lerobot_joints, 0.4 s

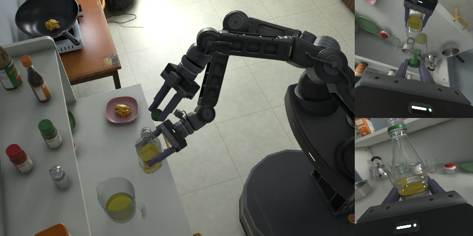R joints 46 69 43 105 -27 -43 129, 722 -139 874, 95 27 -18, 28 -96 1, 72. L joints -71 76 -74 51 17 62 50, 664 -127 1118, 68 25 -69, -34 94 0, 35. Torso joints 548. Camera 801 536 2048, -16 -55 -82, -95 31 -1
{"right_j1.pos": 46.3, "right_j2.pos": 68.8, "right_j3.pos": 42.9, "right_j4.pos": 105.2, "right_j5.pos": -27.3, "right_j6.pos": -42.5, "right_j7.pos": 129.1, "right_grip.pos": 66, "left_j1.pos": -71.5, "left_j2.pos": 76.0, "left_j3.pos": -74.3, "left_j4.pos": 51.4, "left_j5.pos": 17.3, "left_j6.pos": 61.6, "left_j7.pos": 49.6, "left_grip.pos": 32, "t1.pos": 547.8}

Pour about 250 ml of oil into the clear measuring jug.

{"right_j1.pos": 47.4, "right_j2.pos": 71.4, "right_j3.pos": 42.2, "right_j4.pos": 104.5, "right_j5.pos": -30.4, "right_j6.pos": -42.9, "right_j7.pos": 129.8, "right_grip.pos": 61, "left_j1.pos": -66.7, "left_j2.pos": 81.7, "left_j3.pos": -72.0, "left_j4.pos": 46.7, "left_j5.pos": 17.9, "left_j6.pos": 58.8, "left_j7.pos": 53.1, "left_grip.pos": 0, "t1.pos": 548.0}
